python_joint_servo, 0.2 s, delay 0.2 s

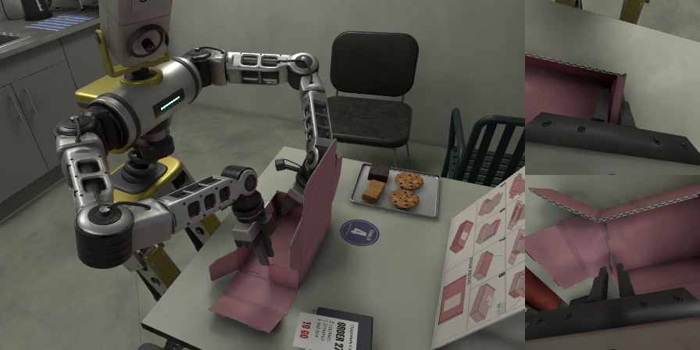R joints 86 41 -100 116 -112 76 -102, 418 -130 832, 24 1 -97, -2 100 1, 17. L joints 88 24 -117 86 -63 77 -127, 364 107 777, -48 -3 -88, -2 100 -2, 12. Torso joints 356. Base. Camera 737 -702 1521, -39 72 -58, 89 45 -6
right.servo_j([1.496, 0.717, -1.753, 2.033, -1.963, 1.328, -1.778])
right.gripper.move(0.017)
left.servo_j([1.540, 0.425, -2.041, 1.501, -1.102, 1.341, -2.212])
left.gripper.move(0.012)
torso.move(0.356)
base.move(0.000, 0.000, 0.000)

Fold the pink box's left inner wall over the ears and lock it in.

right.servo_j([1.535, 0.793, -1.711, 2.258, -1.825, 1.440, -1.675])
right.gripper.move(0.009)
left.servo_j([1.476, 0.386, -2.047, 1.378, -1.045, 1.414, -2.289])
torso.move(0.354)
